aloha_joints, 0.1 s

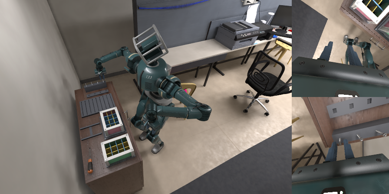R joints 112 117 -115 112 79 -88 -73, 236 -546 918, 0 0 -100, 94 -34 0, 20. L joints 138 75 -125 122 -74 94 -136, 349 330 1078, 0 0 -100, 0 -100 0, 44. Torso joints 418. Base. Camera 741 727 1975, -46 -52 -72, -75 67 -1
[2.414, 1.314, -2.176, 2.138, -1.290, 1.649, -2.369, 0.40, 1.946, 2.044, -2.013, 1.962, 1.373, -1.538, -1.271, 0.18, 0.418, 0.000, 0.000, 0.000]

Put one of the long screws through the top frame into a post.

[2.414, 1.314, -2.176, 2.137, -1.291, 1.648, -2.369, 0.40, 1.942, 2.049, -2.019, 1.964, 1.367, -1.526, -1.270, 0.18, 0.418, 0.000, 0.000, 0.000]
